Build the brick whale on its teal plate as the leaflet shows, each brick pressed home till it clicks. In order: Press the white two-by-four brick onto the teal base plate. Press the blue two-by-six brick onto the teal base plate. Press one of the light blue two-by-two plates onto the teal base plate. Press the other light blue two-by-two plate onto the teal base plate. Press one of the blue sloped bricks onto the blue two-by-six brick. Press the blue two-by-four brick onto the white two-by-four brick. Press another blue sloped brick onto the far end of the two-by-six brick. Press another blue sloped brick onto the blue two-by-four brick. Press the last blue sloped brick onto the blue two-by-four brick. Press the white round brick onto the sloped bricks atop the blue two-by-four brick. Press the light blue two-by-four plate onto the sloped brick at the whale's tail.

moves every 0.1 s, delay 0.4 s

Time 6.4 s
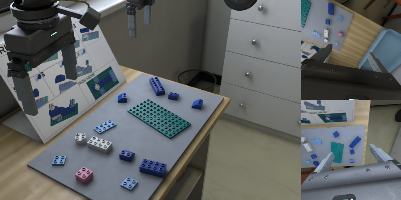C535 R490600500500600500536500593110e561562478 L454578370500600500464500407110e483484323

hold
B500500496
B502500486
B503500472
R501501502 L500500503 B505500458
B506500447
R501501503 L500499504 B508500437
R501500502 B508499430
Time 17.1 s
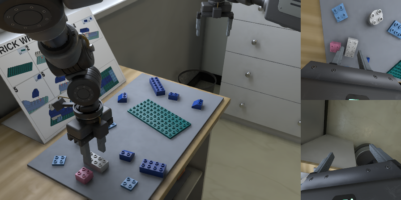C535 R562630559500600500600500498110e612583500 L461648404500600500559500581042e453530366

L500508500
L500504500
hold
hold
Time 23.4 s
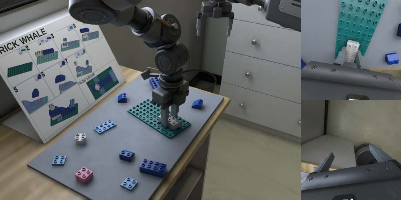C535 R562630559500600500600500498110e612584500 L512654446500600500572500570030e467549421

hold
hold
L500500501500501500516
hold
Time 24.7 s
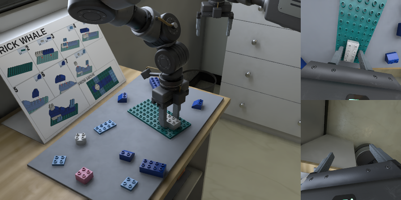C535 R562630559500600500600500498110e612584500 L512653446500600500572500569046e467549421

L490495560500517500500e518486536
L490499561500518500500e522490536
L490500561500518500500e526492536
L490500560501517500500e529494536
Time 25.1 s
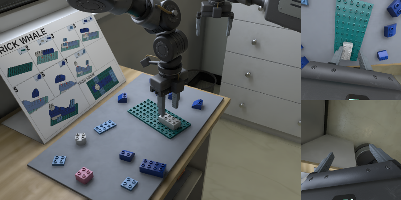C535 R562630559500600500600500498110e612584500 L511645453500600500577500564046e467543425

L491501558501516500500
L492504549501513500500
L494507537500509501500
L496510520500504501500
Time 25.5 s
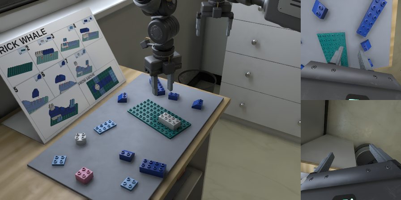C535 R562630559500600500600500498110e612584500 L507644477500600499590500544046e476538440

L499509508
L499506501501500500500
L500503499
hold
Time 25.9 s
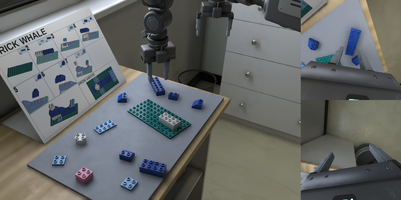C535 R562630559500600500600500498110e612584500 L504646497500600499596500527046e488538451

hold
L500500500
hold
hold
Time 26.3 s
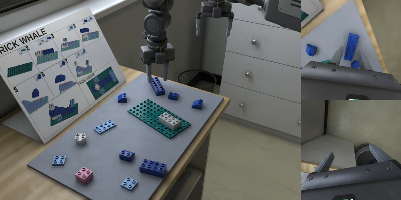C535 R562630559500600500600500498110e612584500 L504648499500600500597500526046e491540453

L500507500
L501513500
L501515500
L500511501
L500507500
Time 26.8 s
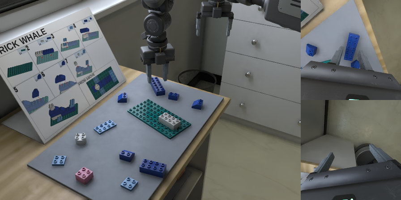C535 R562630559500600500600500498110e612584500 L504648499500600500597500526046e491540453

L500504500
L500502500
hold
hold
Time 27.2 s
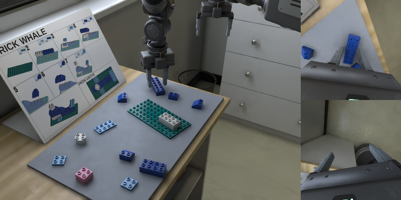C535 R562630559500600500600500498110e612584500 L504653499500600500597500526046e494544453

hold
L500499500500500500460
L500499500500500500460
L500500500500500500460
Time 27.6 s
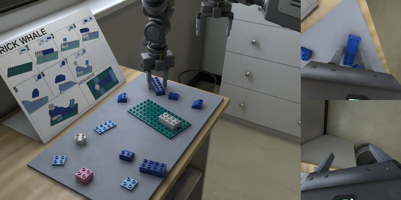C535 R562630559500600500600500498110e612584500 L504655499500600500597500526046e494545453

L500500500500500500469
hold
hold
hold
hold
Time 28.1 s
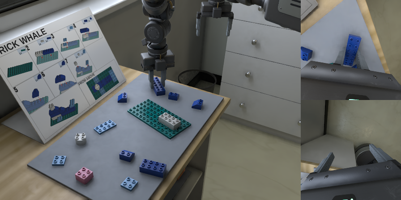C535 R562630559500600500600500498110e612584500 L504655499500600500597500526031e494545453

L500491497500499500500
L499483492500496500500
L495477477500490500500
L492479460500484500500
L490485448500480500500
L490494442500478500500
L490501441499479500500
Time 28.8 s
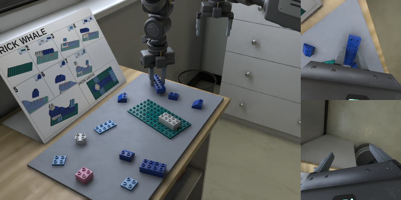C535 R562630559500600500600500498110e612584500 L503650497500600500596500530030e491543452

L492504446499480499500e472503459
L495507457499485499500
L498510470500490500500
L500511483500495500500
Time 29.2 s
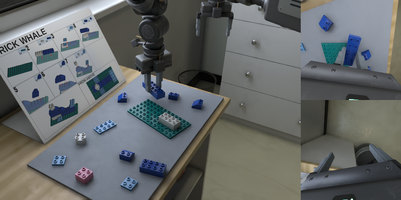C535 R562630559500600500600500498110e612584500 L499645477499600501584500554030e475539438

L501509493
L501505499
hold
L500500500
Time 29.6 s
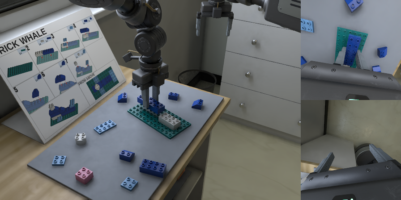C535 R562630559500600500600500498110e612584500 L498649461500600500572500569030e466541425

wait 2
L501502499
L501505499
L501506499
L500504500
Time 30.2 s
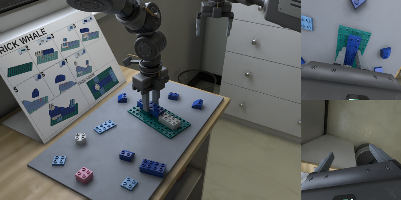C535 R562630559500600500600500498110e612584500 L498650460500600500572500570030e466543423

L500502500
hold
hold
L500507500
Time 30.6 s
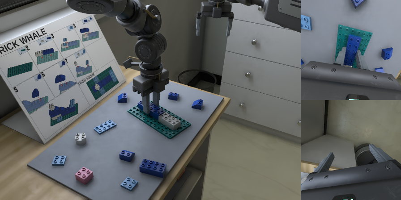C535 R562630559500600500600500498110e612584500 L498652460500600500572500569030e467544423

L500512500
L500516500
L500519500
L500519499
L500516499
